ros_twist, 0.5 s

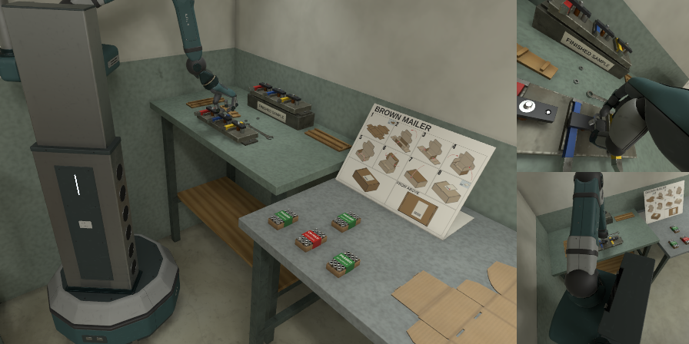R 206 -489 925, 0 -2 -100, 26 -97 2, 4, tips 18 32 106, 19 57 109, 7 45 65. Base. Camera -1338 -636 1536, 87 0 -50, 3 -100 4

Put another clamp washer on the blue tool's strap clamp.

twist: {linear: {x: 0.000, y: 0.003, z: -0.024}, angular: {x: -0.09, y: -0.01, z: 0.00}}
gripper: {position: 0.000}
thumb: {thumb_x: 0.000, thumb_y: 0.000, thumb_z: 0.000}
index: {index_x: 0.000, index_y: 0.000, index_z: 0.000}
middle: {middle_x: 0.000, middle_y: 0.000, middle_z: 0.000}
cmd_vel: {linear: {x: 0.000, y: 0.000}, angular: {z: 0.000}}
